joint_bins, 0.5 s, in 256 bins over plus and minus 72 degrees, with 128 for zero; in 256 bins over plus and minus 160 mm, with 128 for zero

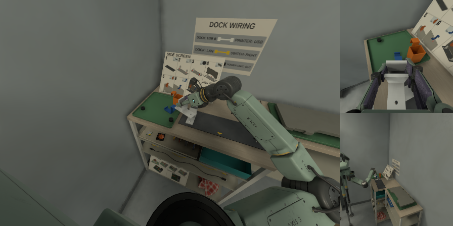R joints 57 81 -65 121 -81 67 -3, 694 159 989, 29 69 -66, 92 -39 0, 41. Torso joints 611. Base. Head 23 42. Camera 233 33 1347, 68 29 -68, 39 -92 0

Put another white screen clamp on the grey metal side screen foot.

154 128 129 135 116 128 147 60 128 128 128 128 128 128
